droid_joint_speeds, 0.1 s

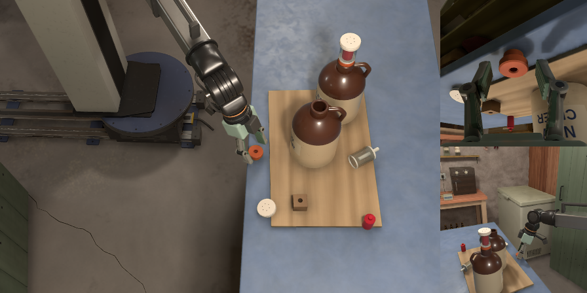R joints 57 84 120 154 10 -66 151, 517 -650 33, 30 -17 -94, 50 87 0, 56. Torso joints 686. Base. Camera 559 -1303 1173, -10 50 -86, 99 7 -7

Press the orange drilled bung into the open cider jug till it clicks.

[0.00, 0.00, 0.000, 0.000, 0.00, 0.00, 0.00, 0.42, 0.000, 0.000, 0.000, 0.00]
